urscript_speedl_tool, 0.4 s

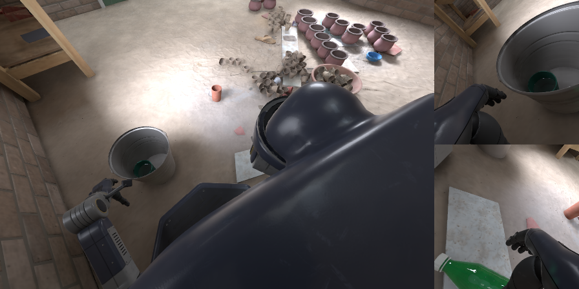R 366 735 403, 13 98 -14, -92 17 36, 91, tips 15 -6 125, 21 100 125, 4 99 125, -12 100 122, -28 100 105. L -399 618 117, 0 100 0, 68 0 -73, 96, tips 15 12 123, 21 -106 124, 4 -106 125, -13 -107 122, -28 -104 102. Camera 865, 0 87 49, 100 0 0

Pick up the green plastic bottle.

speedl(in_tool([-0.030, -0.066, 0.019, 0.04, -0.02, -0.07]), a=5) # right
rq_move(15) # right
set_thumb([0.000, 0.000, 0.000]) # right
set_index([0.000, 0.000, 0.000]) # right
set_middle([0.000, 0.000, 0.000]) # right
set_ring([0.000, 0.000, 0.000]) # right
set_little([0.000, 0.000, 0.000]) # right
speedl(in_tool([0.000, 0.000, 0.000, 0.00, 0.00, 0.00]), a=5) # left
rq_move(0) # left
set_thumb([0.000, 0.000, 0.000]) # left
set_index([0.000, 0.000, 0.000]) # left
set_middle([0.000, 0.000, 0.000]) # left
set_ring([0.000, 0.000, 0.000]) # left
set_little([0.000, 0.000, 0.000]) # left
